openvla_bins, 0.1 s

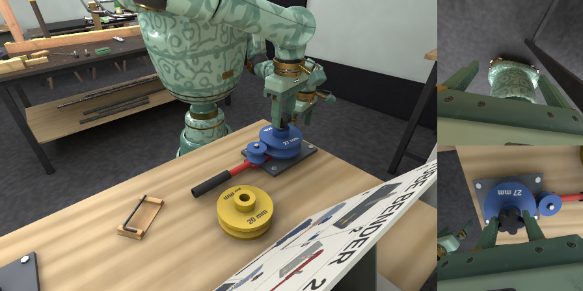R 164 -69 638, 5 82 58, -73 43 -54, 45. L 301 -64 924, 6 82 58, -68 45 -57, 110. Base. Camera 1252, -6 -82 -58

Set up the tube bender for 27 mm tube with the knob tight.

128 128 128 129 151 144 13 128 128 128 128 128 128 255 128 128 128
